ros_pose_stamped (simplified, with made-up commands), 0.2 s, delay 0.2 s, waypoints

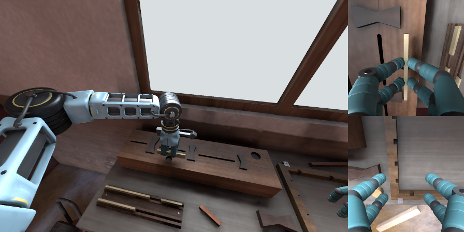R 360 -450 159, 0 0 -100, 1 -100 0, 60, tips 19 -38 131, 19 38 131, -19 38 131, -19 -38 131. L 451 96 144, -1 0 -100, -100 0 1, 1, tips 19 8 130, 19 -9 131, -19 -9 130, -19 8 131. Base. Head 12 39. Camera 137 16 590, 76 16 -63, 21 -98 0
right_pose: {position: {x: 0.3595, y: -0.4505, z: 0.1587}, orientation: {x: -1.000, y: -0.004, z: -0.001, w: 0.002}}
right_gripper: {position: 0.0601}
right_thumb: {thumb_x: 0.0187, thumb_y: -0.0385, thumb_z: 0.1313}
right_index: {index_x: 0.0186, index_y: 0.0378, index_z: 0.1310}
right_middle: {middle_x: -0.0186, middle_y: 0.0379, middle_z: 0.1305}
right_ring: {ring_x: -0.0186, ring_y: -0.0385, ring_z: 0.1313}
left_pose: {position: {x: 0.4506, y: 0.0963, z: 0.1436}, orientation: {x: 0.708, y: -0.707, z: -0.003, w: 0.004}}
left_gripper: {position: 0.0008}
left_thumb: {thumb_x: 0.0187, thumb_y: 0.0082, thumb_z: 0.1304}
left_index: {index_x: 0.0186, index_y: -0.0088, index_z: 0.1306}
left_middle: {middle_x: -0.0186, middle_y: -0.0089, middle_z: 0.1303}
left_ring: {ring_x: -0.0186, ring_y: 0.0082, ring_z: 0.1308}
base: {forward: 0.0000, left: 0.0000, turn_left: 0.000}
head: {pan: 0.208, tilt: 0.677}

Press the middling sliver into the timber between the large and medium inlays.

right_pose: {position: {x: 0.3590, y: -0.4507, z: 0.1585}, orientation: {x: -1.000, y: -0.009, z: -0.001, w: -0.004}}
right_gripper: {position: 0.0604}
right_thumb: {thumb_x: 0.0187, thumb_y: -0.0384, thumb_z: 0.1313}
right_index: {index_x: 0.0186, index_y: 0.0384, index_z: 0.1306}
right_middle: {middle_x: -0.0186, middle_y: 0.0387, middle_z: 0.1303}
right_ring: {ring_x: -0.0186, ring_y: -0.0384, ring_z: 0.1314}
left_pose: {position: {x: 0.4908, y: 0.0997, z: 0.1394}, orientation: {x: 0.707, y: -0.707, z: 0.000, w: 0.000}}
left_gripper: {position: 0.0000}
left_thumb: {thumb_x: 0.0187, thumb_y: -0.0011, thumb_z: 0.1262}
left_index: {index_x: 0.0186, index_y: 0.0057, index_z: 0.1236}
left_middle: {middle_x: -0.0186, middle_y: 0.0052, middle_z: 0.1231}
left_ring: {ring_x: -0.0186, ring_y: -0.0071, ring_z: 0.1233}
base: {forward: -0.0001, left: -0.0003, turn_left: 0.001}
